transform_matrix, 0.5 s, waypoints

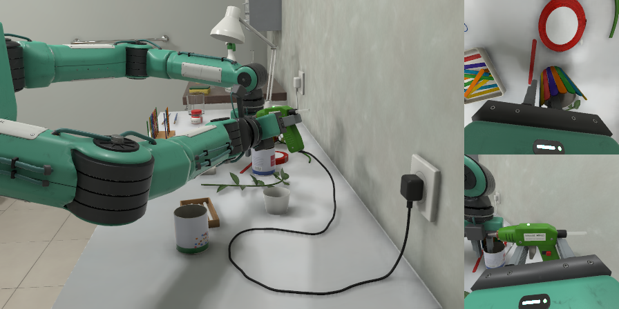R 735 241 181, 68 73 -3, 69 -62 37, 55. L 660 409 57, 0 0 -100, 92 -40 0, 20. Base. Camera 636 -801 438, -3 95 -30, 100 2 -4
right matrix: -0.253 0.690 0.678 0.735 0.274 -0.621 0.734 0.241 0.928 0.371 -0.032 0.181; gripper: 0.055
left matrix: 0.399 0.917 0.004 0.660 0.917 -0.399 0.000 0.409 0.001 0.004 -1.000 0.057; gripper: 0.020
base: 0.000 0.000 0.000

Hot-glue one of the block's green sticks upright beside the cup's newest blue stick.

right matrix: -0.255 0.689 0.678 0.735 0.272 -0.622 0.734 0.241 0.928 0.372 -0.029 0.182
left matrix: 0.354 0.935 0.010 0.654 0.935 -0.354 0.009 0.411 0.012 0.006 -1.000 0.150
